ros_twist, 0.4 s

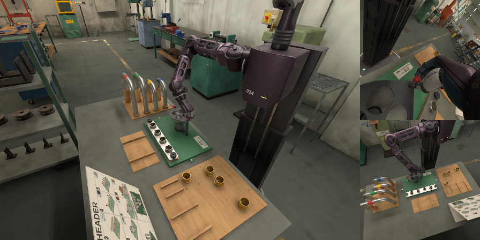R 217 -310 155, 0 1 -100, -6 100 1, 9, tips 12 28 104, 20 51 105, 4 49 105, -9 36 47, -18 35 43. Base. Camera 785 266 741, -53 -60 -60, -76 65 1

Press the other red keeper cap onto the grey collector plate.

twist: {linear: {x: -0.002, y: -0.013, z: 0.001}, angular: {x: -0.01, y: 0.01, z: -0.02}}
gripper: {position: 0.000}
thumb: {thumb_x: 0.000, thumb_y: -0.010, thumb_z: 0.005}
index: {index_x: 0.000, index_y: 0.003, index_z: 0.001}
middle: {middle_x: 0.002, middle_y: 0.004, middle_z: 0.003}
ring: {ring_x: 0.000, ring_y: 0.000, ring_z: 0.000}
little: {little_x: 0.000, little_y: 0.000, little_z: 0.000}
cmd_vel: {linear: {x: 0.000, y: 0.000}, angular: {z: 0.000}}
